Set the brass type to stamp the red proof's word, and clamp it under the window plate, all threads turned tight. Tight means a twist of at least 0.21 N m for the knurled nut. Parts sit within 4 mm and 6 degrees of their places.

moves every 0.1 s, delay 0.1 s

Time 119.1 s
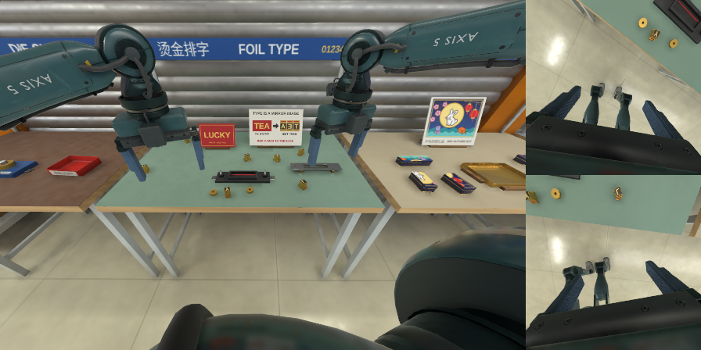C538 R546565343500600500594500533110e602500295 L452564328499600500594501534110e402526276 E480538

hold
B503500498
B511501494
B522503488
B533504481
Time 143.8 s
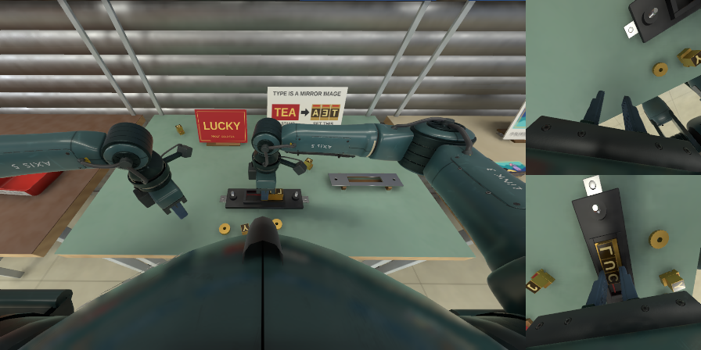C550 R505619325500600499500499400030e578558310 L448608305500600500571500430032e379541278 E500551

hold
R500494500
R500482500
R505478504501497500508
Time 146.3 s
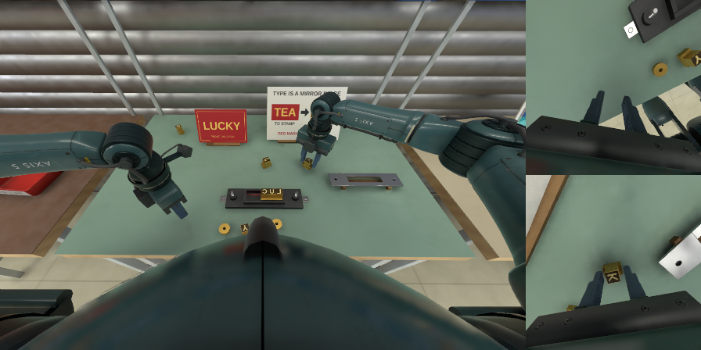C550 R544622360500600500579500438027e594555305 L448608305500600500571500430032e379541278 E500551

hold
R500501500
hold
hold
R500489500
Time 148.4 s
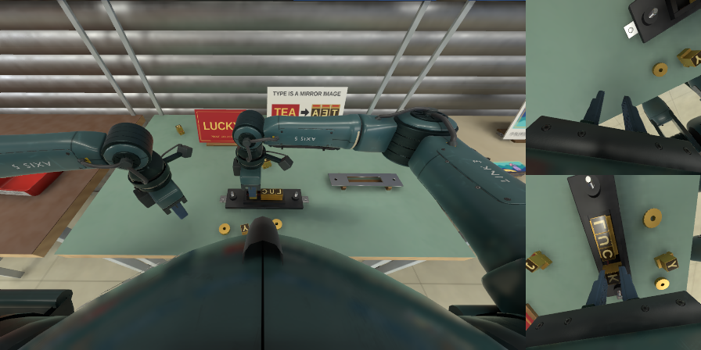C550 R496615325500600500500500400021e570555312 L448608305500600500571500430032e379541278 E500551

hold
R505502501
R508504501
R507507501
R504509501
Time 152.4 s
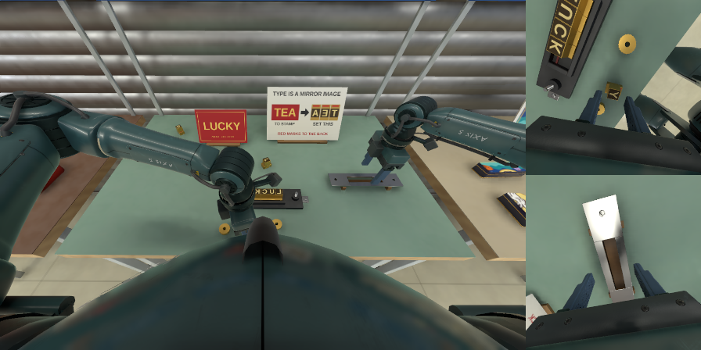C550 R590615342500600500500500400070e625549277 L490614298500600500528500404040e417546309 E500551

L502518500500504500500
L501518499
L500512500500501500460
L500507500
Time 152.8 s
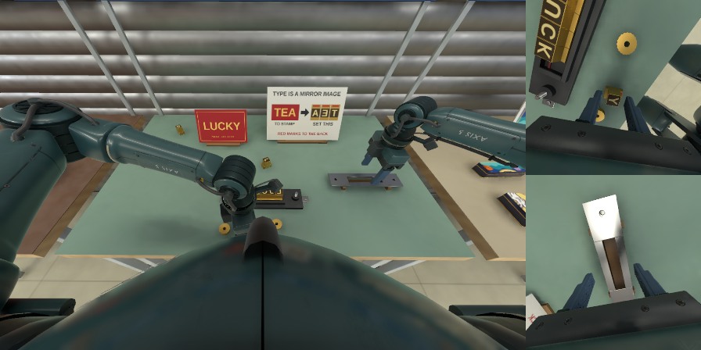C550 R590615342500600500500500400070e625549277 L490620298500600500524500403040e418550309 E500551

L500504500
hold
hold
hold
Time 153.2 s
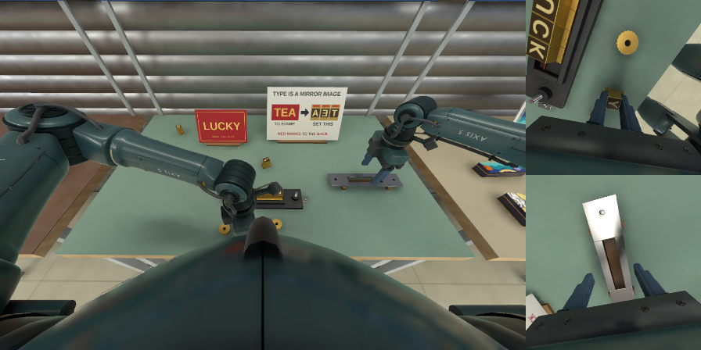C550 R589615342500600500500500400070e625549277 L490622298500600500524500403021e418550309 E500551

hold
L500488500
L500476500500499500500
R500500500 L501465503500492500500
L500463506500482500500
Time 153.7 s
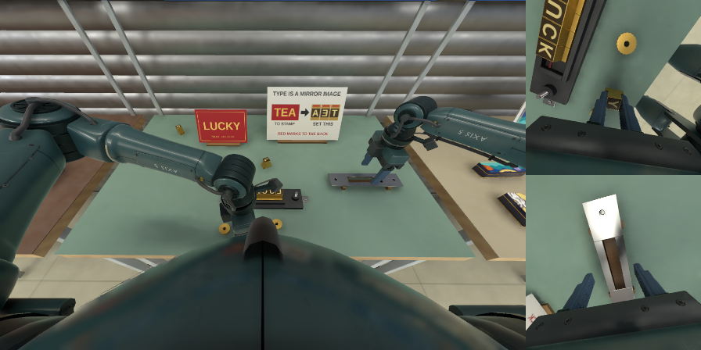C550 R589615342500600500500500400070e625549277 L490615298500600500526500403021e417546309 E500551

L499475511500468500500
L499492514500457500500
L499500516500451501500e499498500
L500500517500449501500
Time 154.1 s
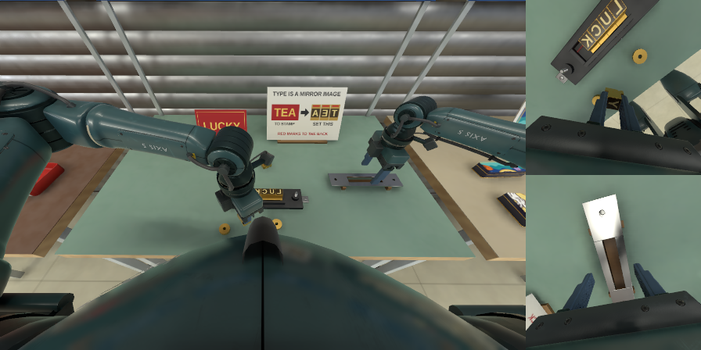C550 R589615342500600500500500400070e625549277 L490607303500600500570500428021e416543309 E500551

L500499517500449500500
L499500516500450500500
L499500517500450500500
L499500517500450500500
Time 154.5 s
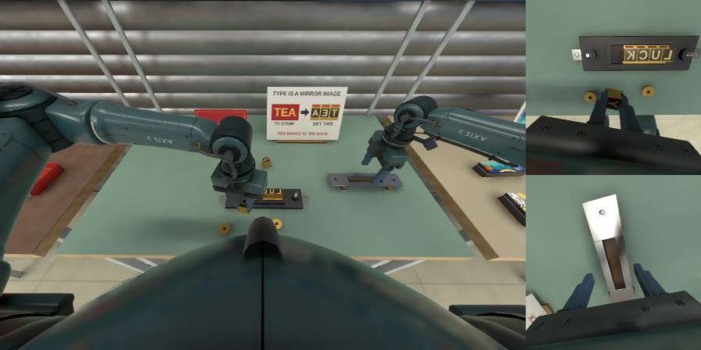C550 R589615342500600500500500400070e625549277 L490607310500600500600500494021e415544308 E500551

L499500516500450500500
L499499516500450500500
L500499516500450500500
L499500516500450500500
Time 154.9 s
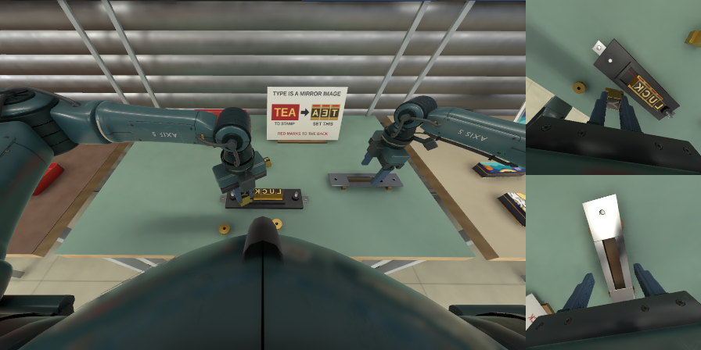C550 R589615342500600500500500400070e625549277 L489607317500600500578500563021e415545308 E500551

L499500516500450500500e503498501
L499501516500452500500
L500512512500462500500
L500524508500474500500
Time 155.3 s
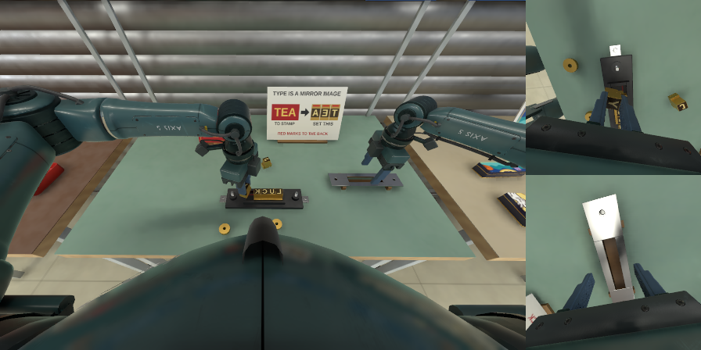C550 R589615342500600500500500400070e625549277 L489608324500600500518500598021e416546309 E500551

L500519504500487500500
L500506501
hold
L500499500500500500500
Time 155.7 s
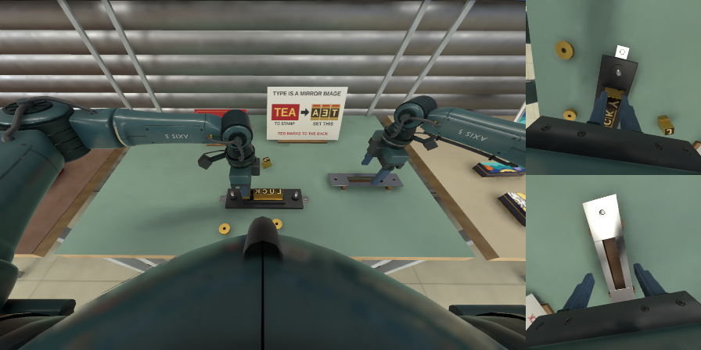C550 R589615342500600500500500400070e625549277 L489614325500600500501500600021e416549309 E500551

R500502500 L500500500
R499513498 L504501500500499500500
R498524497 L508503500
R498523497 L507505500
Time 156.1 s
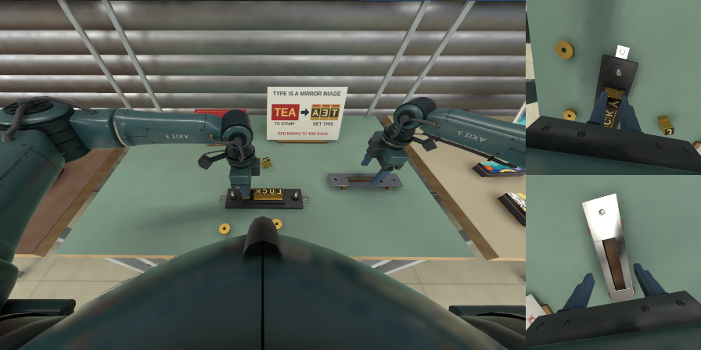C550 R589618341500600500500500400070e625550277 L490614325500600500500500600021e418549309 E500551

R499514499500500500460 L503507500
R500507500500500500460 L500509500
R500504500500500500460 L499511501
R500502500500500500460 L499507501
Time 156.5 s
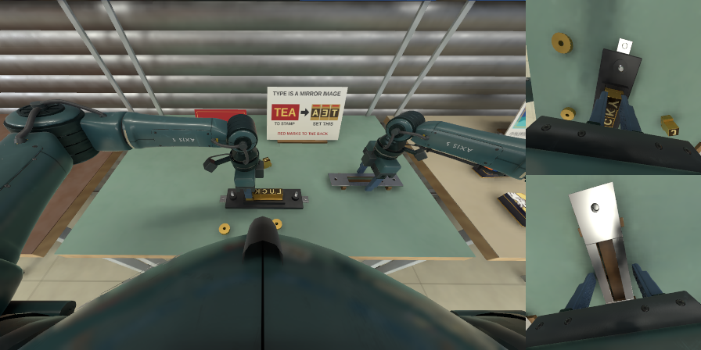C550 R589624341500600500500500400056e625552277 L491618325501600500500500600021e419551309 E500551

R500500500500500500460
R500500500500500500490
R500500500500500500490
R500500500500500500490
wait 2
L499502500500500501511
hold
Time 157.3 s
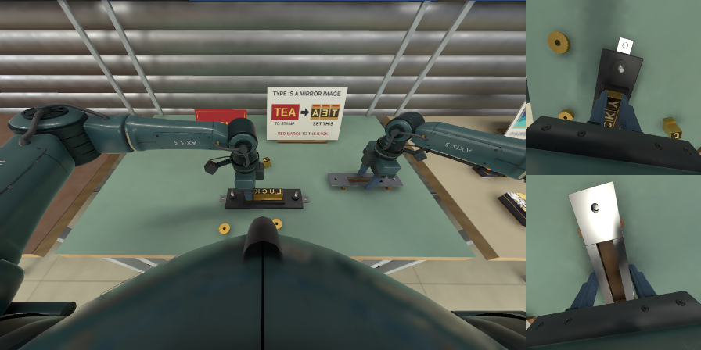C550 R589624341500600500500500400054e625552277 L491618325500600500500500600021e419551309 E500551

L500501500
hold
hold
hold
R500494500 L500493500
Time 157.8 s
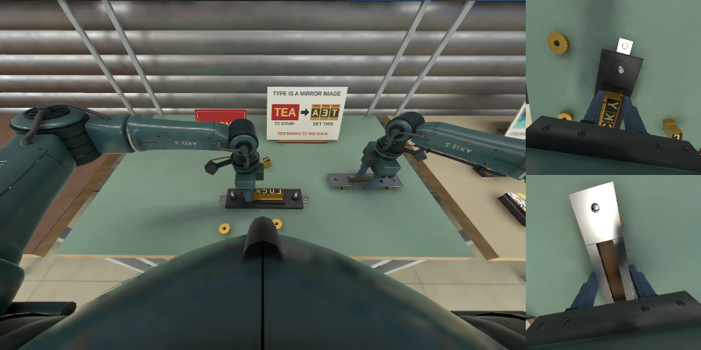C550 R589624341500600500500500400054e625552277 L491619325500600500500500600032e419551309 E500551

R500482500 L500481500
R493473500 L496477499500495500500
R482471497 L489484495500488500500
R465479494 L478493490500477500500
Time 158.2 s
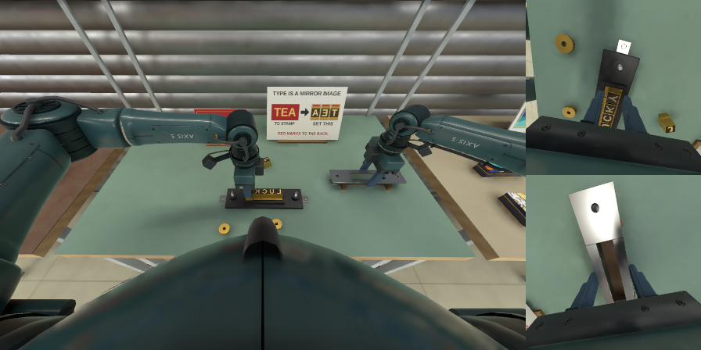C550 R587617341500600500500500400054e625549277 L490612325500600500495500600032e416548309 E500551

R447490490e486497521 L467497485500464500500
R435497488 L460499482500456500500
R431499487 L457498480499454500500
R431499486500500501500 L457497480499453500500e459497471
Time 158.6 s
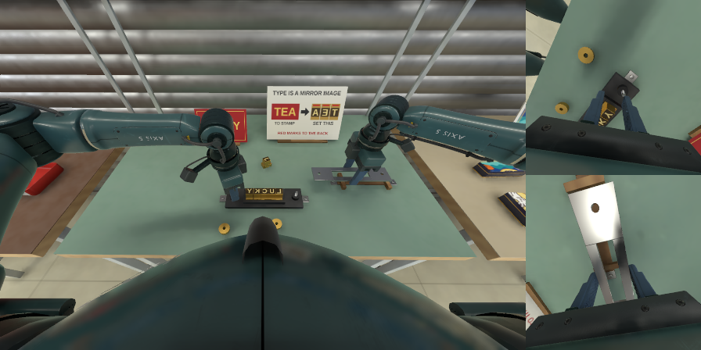C550 R564613337501600500500500400054e617549288 L476610318500600501445500584032e401548300 E500551

R431499486 L457496480499453500500e461494468
R431498486 L457496481499453501500
R432499486499500501500 L458496481499453501500
R432499487 L464496483500459500500
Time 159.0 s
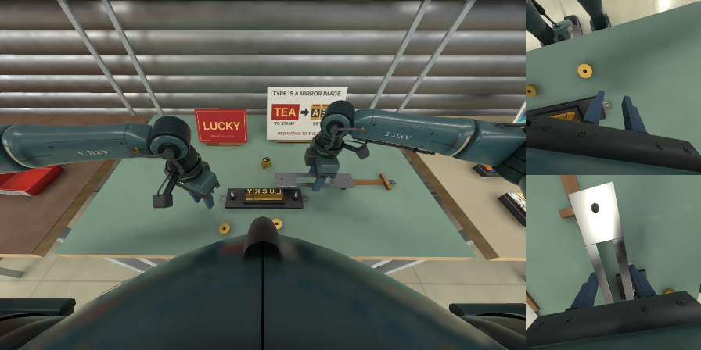C550 R535613331501600500500500400054e600552301 L457609310500600500404500529032e384546285 E500551

R432499487 L473497487500470500500
R441500489 L484499493499483501500
R457503492 L493500497499493501500
R475504495
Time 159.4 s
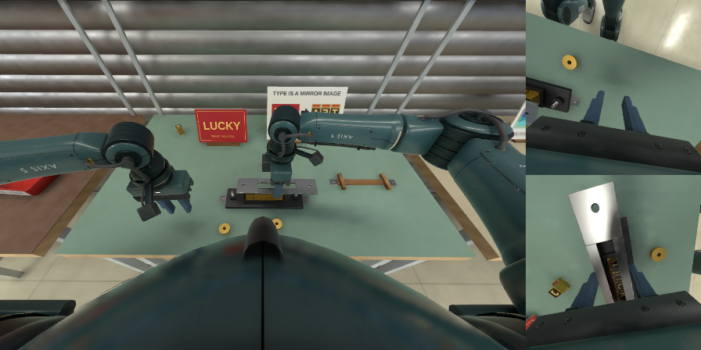C550 R509614326500600500500500400054e580554310 L448608305500600500400500492032e379546277 E500551

hold
hold
R501499500
hold
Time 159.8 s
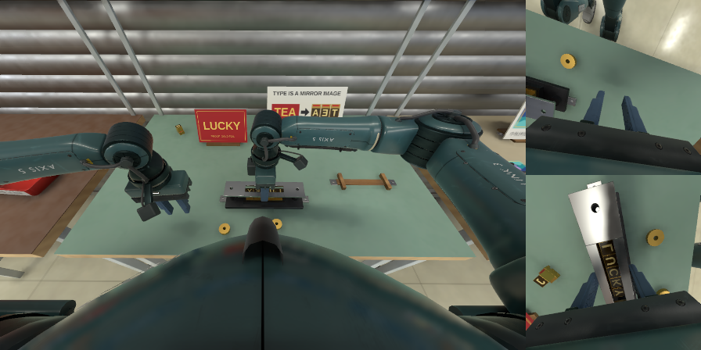C550 R504615325500600500500500400054e578555311 L447608305500600500400500491032e378546277 E500551

R500500499502500500500
R499502498507500500500
R499503498508499500500
R500503499
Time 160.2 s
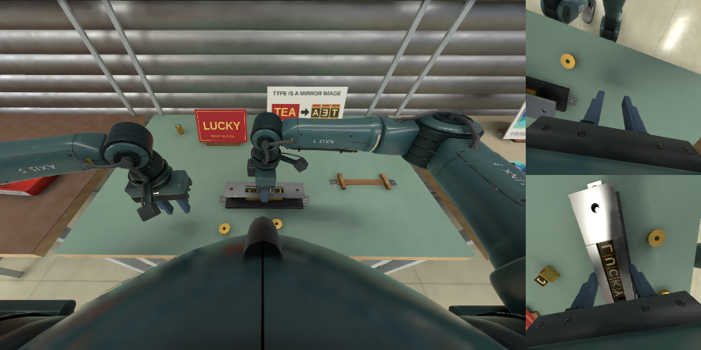C550 R504616325500600506500506400054e578555310 L447608305500600500400500491032e379546277 E500551

R500502501501500500500
R500501502
R500501502498500500500
R500501500495500500500
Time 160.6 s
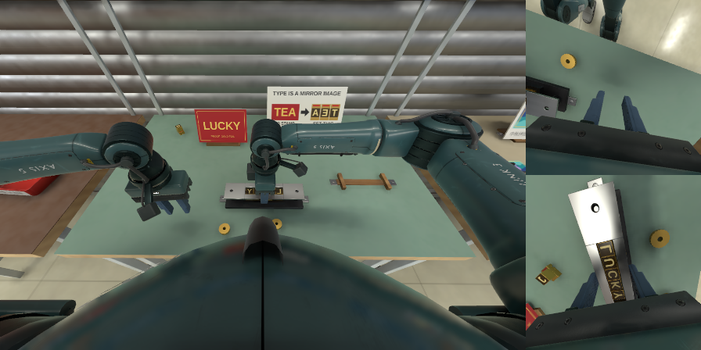C550 R504617325500600508500508400054e578555310 L447608305500600500400500491032e379546277 E500551

R500501499494500500500
R500503499495500500500
R500503499497500500500
hold
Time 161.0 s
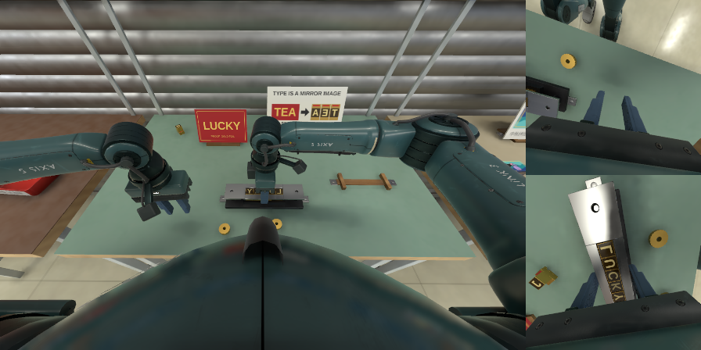C550 R504618325500600500500500400054e578557310 L447608305500600500400500491032e379546277 E500551

hold
hold
R500503500
R500507500
R500507500
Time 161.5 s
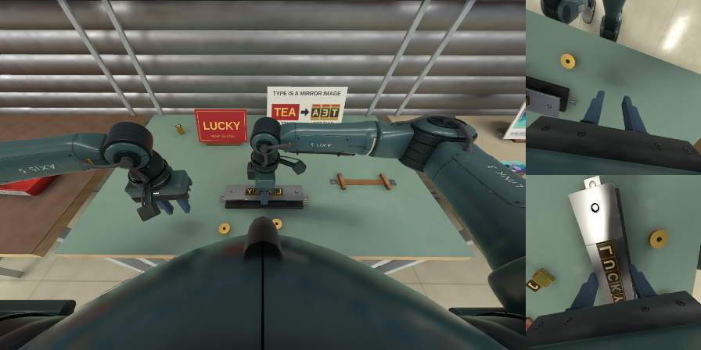C550 R504620325500600500500500400054e577558310 L447608305500600500400500491032e379546277 E500551

R500504500
R500502500
hold
hold
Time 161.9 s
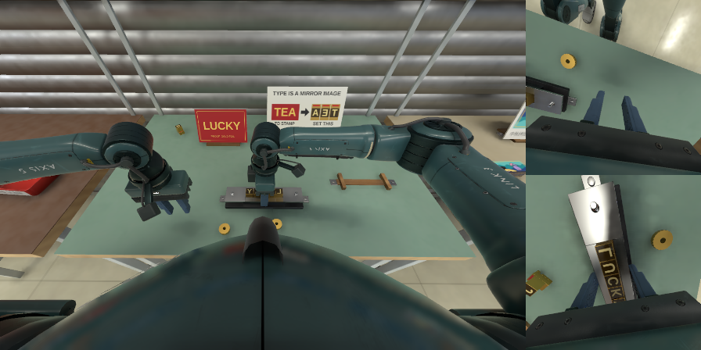C550 R504621325501600500500500400054e577558310 L447608305500600500400500491032e379546277 E500551

R500501500499500501510
hold
hold
R500500500500500500500
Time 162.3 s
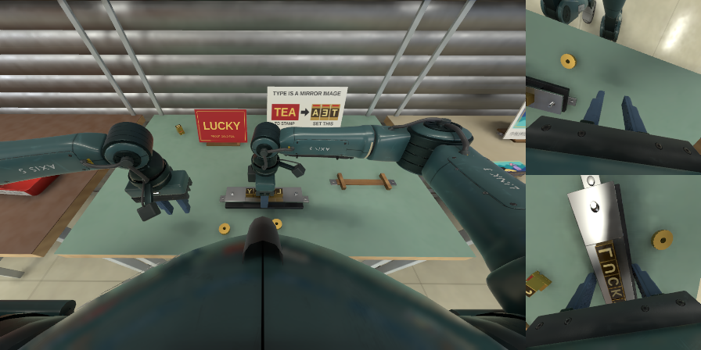C550 R504622325500600499500499400064e577558310 L447608305500600500400500491032e379546277 E500551

R500491500
R500474500
R502469497500495500484
R504479490501485500500
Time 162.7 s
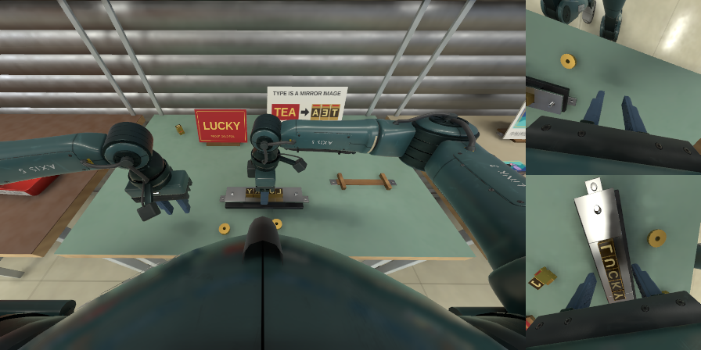C550 R504613325500600499503499400063e578554311 L447608305500600500400500491032e379546277 E500551

R508491481501471500500
R511497472501456500500
R514500466500447500500
R515500464500444500500
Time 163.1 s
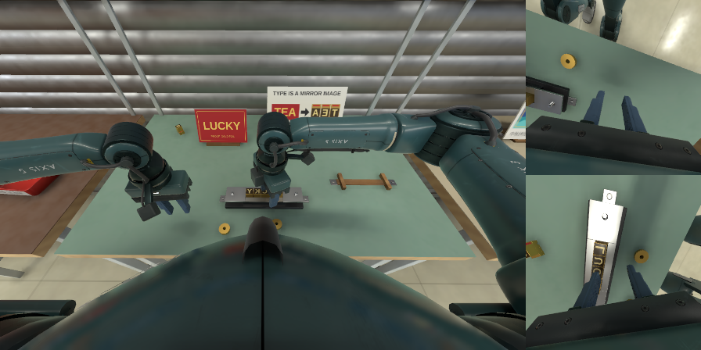C550 R509611314500600500557500418048e584552309 L447608305500600500400500491032e379546277 E500551

R513505469501451500500
R509512477501464500500
R506514486500478499500
hold
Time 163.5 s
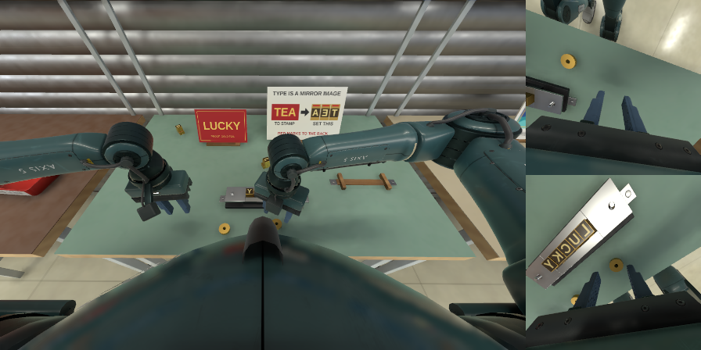C550 R513615304500600500592500461048e588553308 L447608305500600500400500491032e378546277 E500551

R500502499500498500500
hold
hold
R500515500e498503500
R500528499e497510499
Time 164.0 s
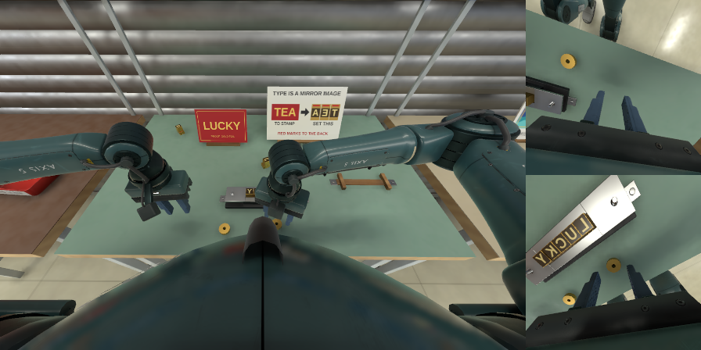C550 R513616303500600500593500463048e587554308 L447608305500600500400500491032e379546277 E500551

R500526499e498513498
R500515500500500500460
R499508500500500500460
R500504500500500500460
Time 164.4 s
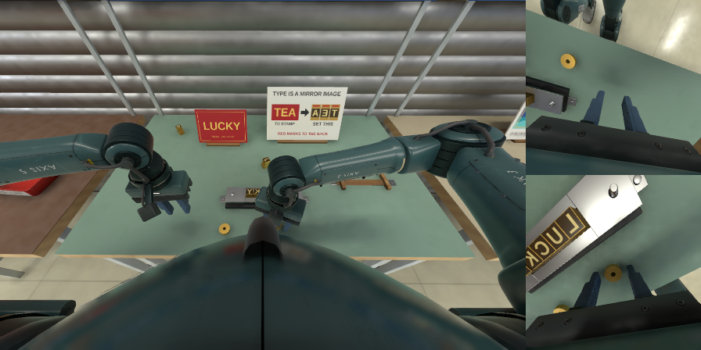C550 R513626303500600500593500463038e587558307 L447608305500600500400500491032e379546277 E500551

R500501500500500500467
hold
hold
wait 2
R500488500
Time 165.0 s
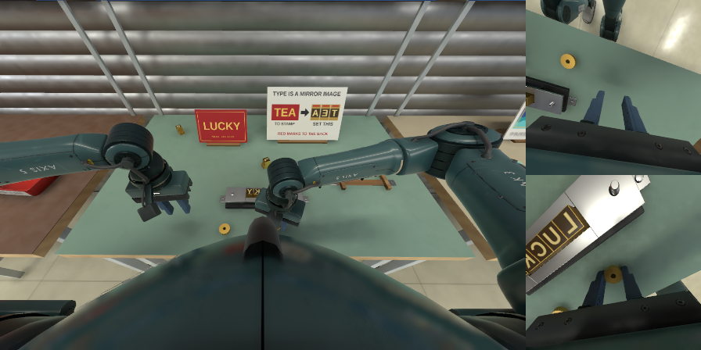C550 R513626303500600500593500463029e587558307 L447608305500600500400500491032e379546277 E500551

R501476501500498500500
R503466505500492500500
R506465511500483500500
R510476520500469500500
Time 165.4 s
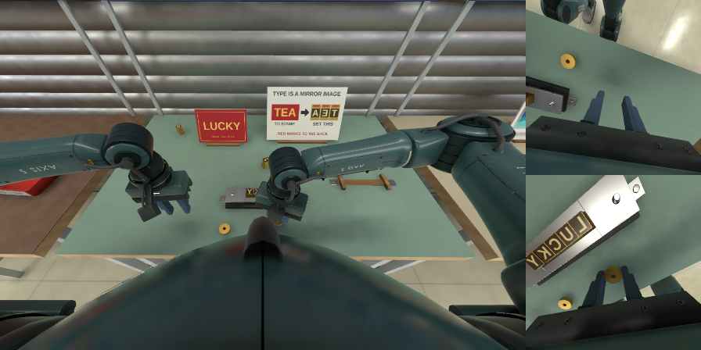C550 R514615304500600500595500470029e589551308 L447608305500600500400500491032e379546277 E500551

R513491527501458500500
R514500530501453500500
R515501530501452500500
R515500530501452500500
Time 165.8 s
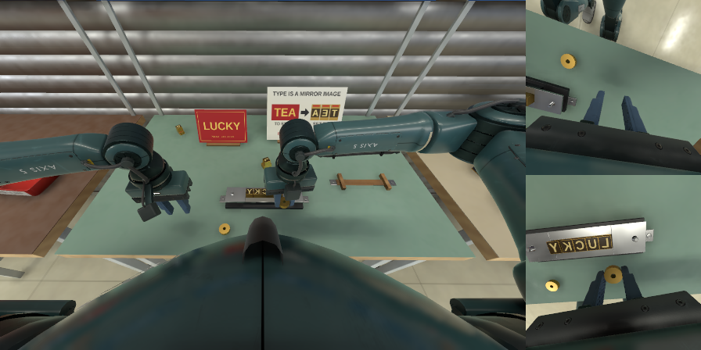C550 R519612315500600500595500530029e594547306 L447608305500600500400500491032e379546277 E500551

R515500530502454500500
R511504523501463500500
R508506515501474499500
R504505507501487499500
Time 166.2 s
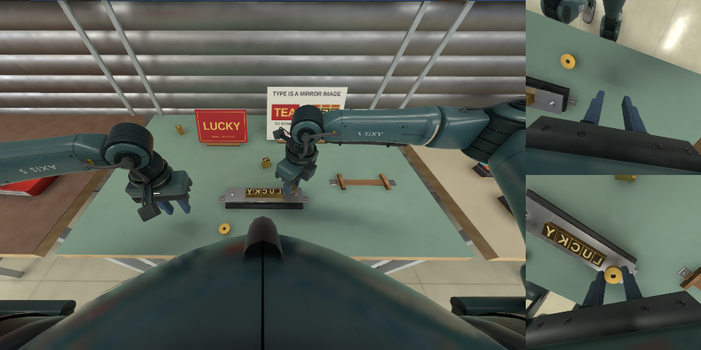C550 R525612326500600500563500578029e596547305 L447608305500600500400500491032e379546277 E500551

R501502503500496500500
hold
R500500500500500500500
R501500498
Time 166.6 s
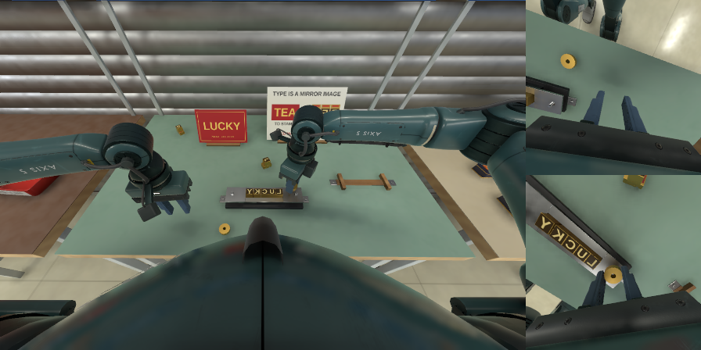C550 R525613328500600500557500582029e596547305 L447608305500600500400500491032e379546277 E500551

R507502494
R512505490
R509507492
R503507497
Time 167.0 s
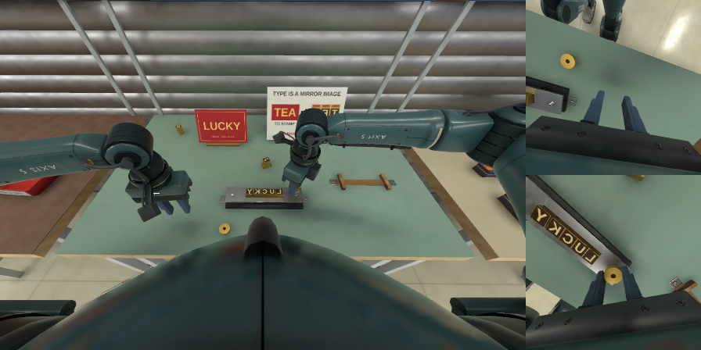C550 R529615325500600500557500582029e599548303 L447608305500600500400500491032e378546277 E500551

R500507500
R500506500
R500503500
hold
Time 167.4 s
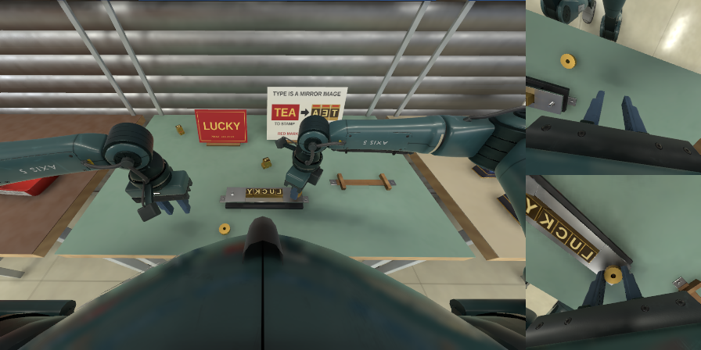C550 R529617325500600500557500582029e599549303 L447608305500600500400500491032e379546277 E500551

hold
L513503498500491500516
L527506495500480500500
L542507492500469500500
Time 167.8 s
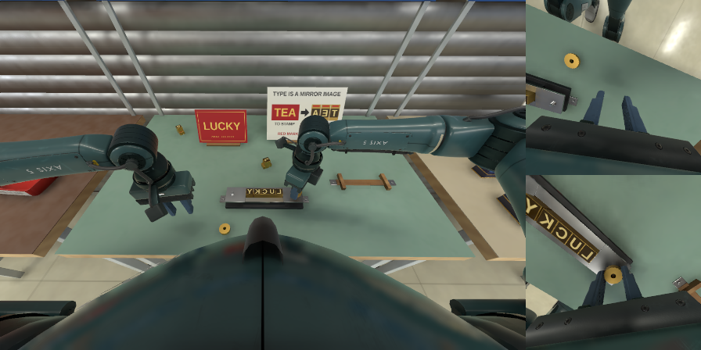C550 R529617325500600500557500582029e599549303 L453609305500600500403500478042e382548282 E500551

L552506489500461500500
L550509489500462500500e541512540
L539514491499469500500
L524513495499480500500
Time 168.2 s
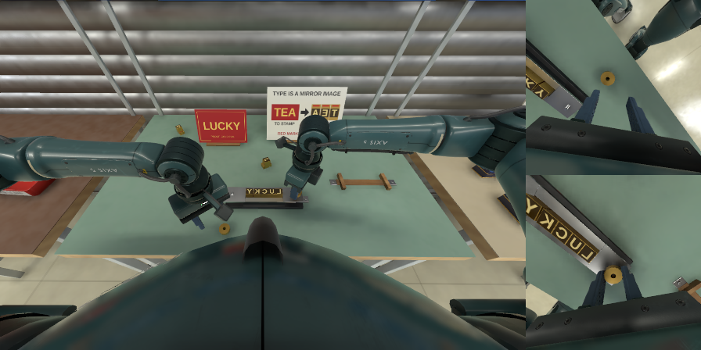C550 R529617325500600500557500582029e599548303 L472613300500600500426500433048e398553297 E500551

L510507498
hold
hold
L500502500
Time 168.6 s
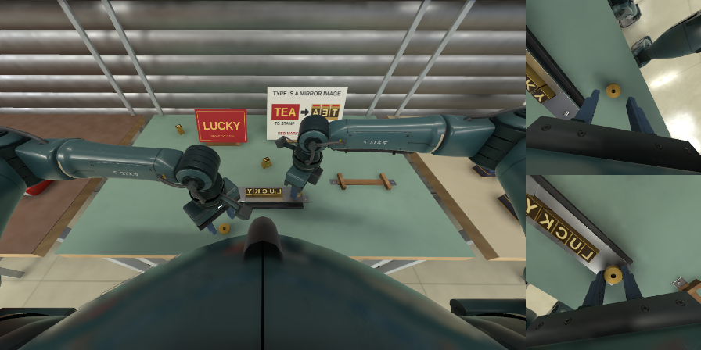C550 R529617325500600500557500582029e599548303 L475615300500600500431500428048e400555299 E500551

L499514500
L499527500
L499525500
L500515500501500500460
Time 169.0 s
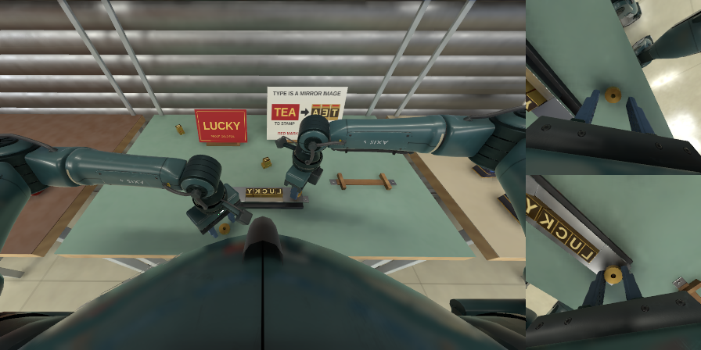C550 R529617325500600500557500582029e599548303 L475623300500600499431499428048e400559298 E500551

L500507501501500500460
L500504500500500500460
L500502500500500500463
hold
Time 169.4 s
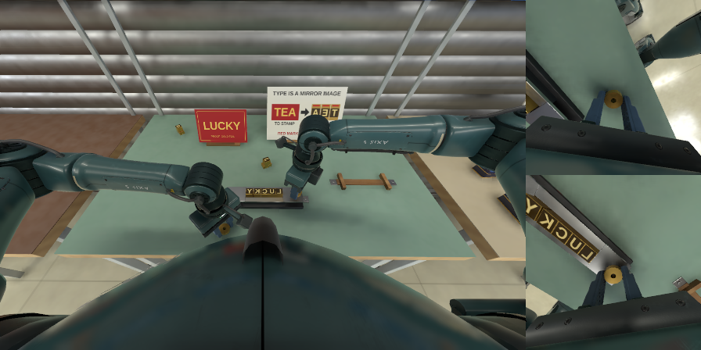C550 R529617325500600500557500582029e599548303 L475625300500600500431500428029e400560298 E500551

hold
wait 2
L500489500
L501476502500498500500
L504465512500491500500
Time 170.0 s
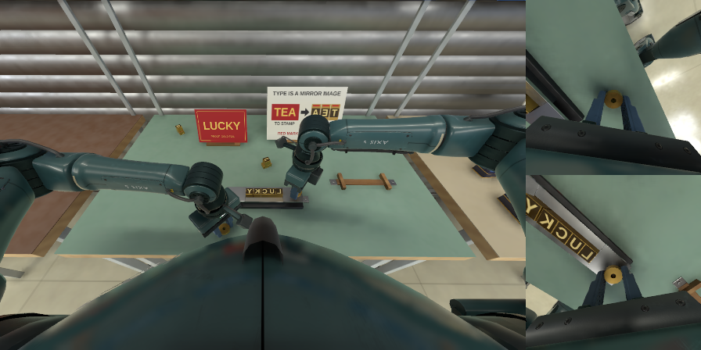C550 R529617325500600500557500582029e599548303 L475622300500600500431500428029e400558298 E500551

L507464524499482500500e507479509
L512476542499469500500
L516492554500460500500
L514503548500464500500
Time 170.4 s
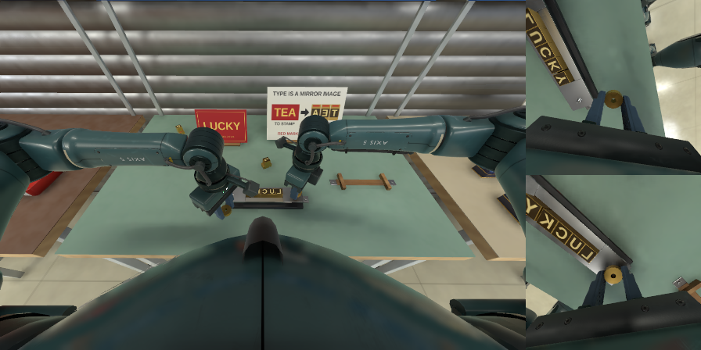C550 R529617325500600500557500582029e599549303 L478611313500600499459499409029e406553303 E500551

L510506534501475500500
L505505517501487500500
hold
L500501501
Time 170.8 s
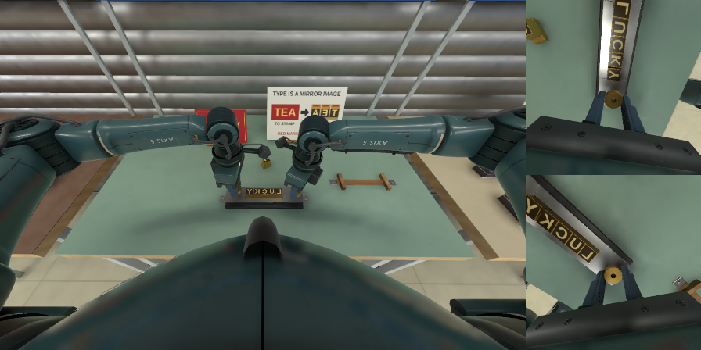C550 R529617325500600500557500582029e599549303 L482612325500600500490500400029e410554305 E500551

L500501500500500500500
L499501500
L492503500
L486506501
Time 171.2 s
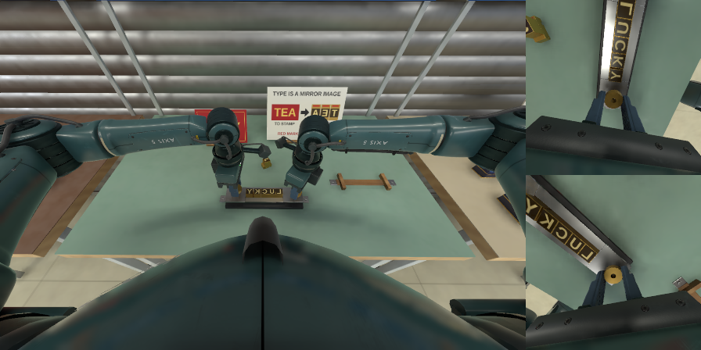C550 R529617325500600500557500582029e599549303 L482613325500600500490500400029e409555304 E500551

L489508501
L496508501
L500508501
L500506500
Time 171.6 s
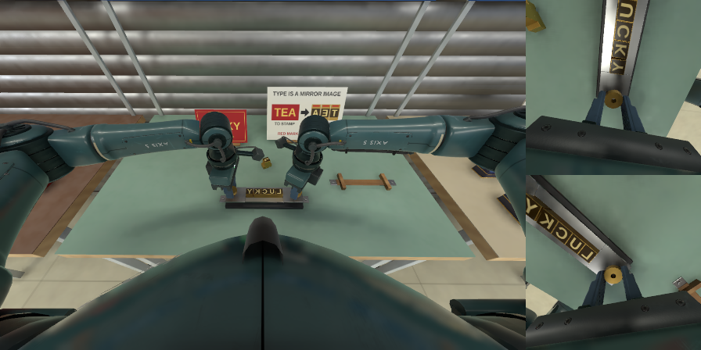C550 R529617325500600500557500582029e599549303 L478616325500600500490500400029e407556303 E500551

L500503500
hold
hold
R500502500500522500500
R500502500500544500500
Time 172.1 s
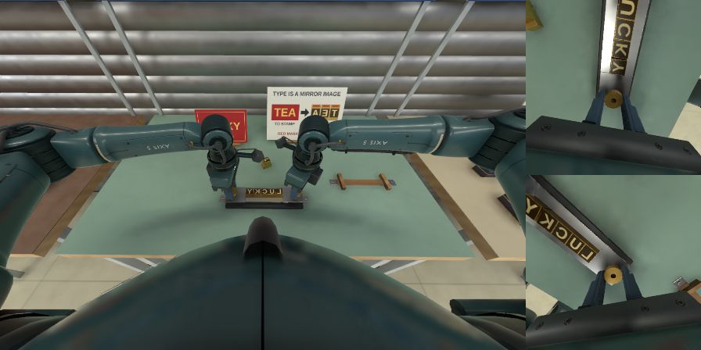C550 R529617325500600500559500581029e599549303 L478617325500600500490500400029e407556303 E500551

R500502500499554500500e500501500
R500502500499556500500
R500502500499556500500
R500502500499556501500
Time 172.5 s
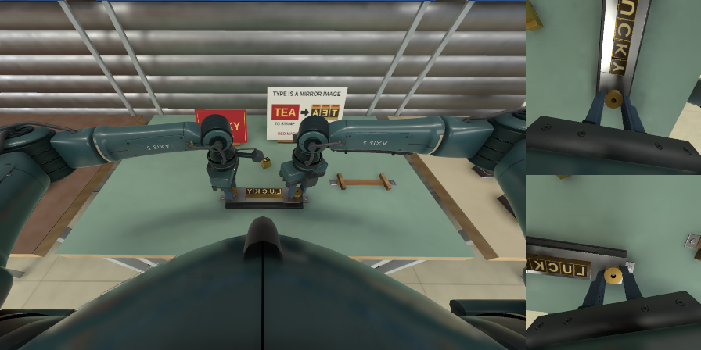C550 R529617325501600501599499516029e599550303 L478616325500600500490500400029e407556303 E500551

R500502500499556501500
R500502500499556501500
R500502500499556501500
R500502500499556501500
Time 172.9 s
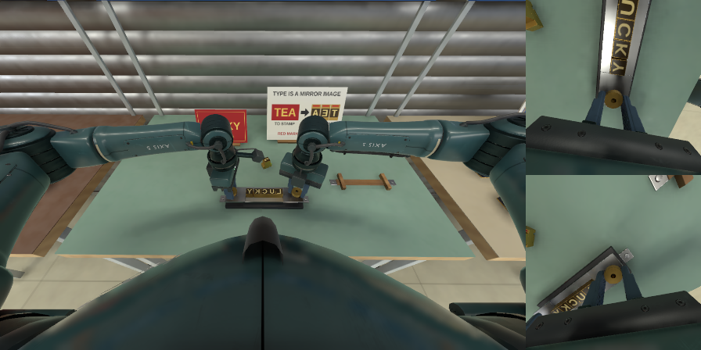C550 R529617325501600500580500440029e599552302 L478616325500600500490500400029e407556303 E500551

R500502500499555501500
R500502500499555501500e500504499
R500502500499556501500
R500501500499556501500 L500503500500504500500
